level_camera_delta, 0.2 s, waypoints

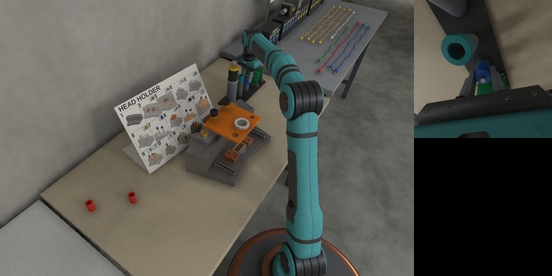R 211 872 1278, -1 100 0, -70 0 71, 31. Base. Camera 949, 0 72 70, 100 -1 0

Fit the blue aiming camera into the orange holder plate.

R500496500500500500469 B500500500
